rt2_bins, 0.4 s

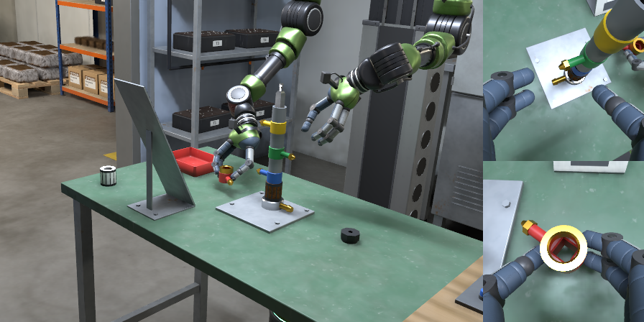R 524 -134 48, 68 12 -72, 17 -99 0, 31, tips 0 -23 145, 12 25 146, -12 25 147. L 491 112 216, 49 -33 -80, -47 -88 8, 56, tips 0 37 146, 12 -36 147, -12 -36 146. Base. Camera 1545 848 563, -70 -64 -32, -69 73 5

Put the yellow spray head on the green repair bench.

0 128 128 128 128 128 128 222 128 128 128 128 128 128 128 128 128 139 92 141 129 104 92 156 128 125 128 128 131 128 128 131 128 128 128 128
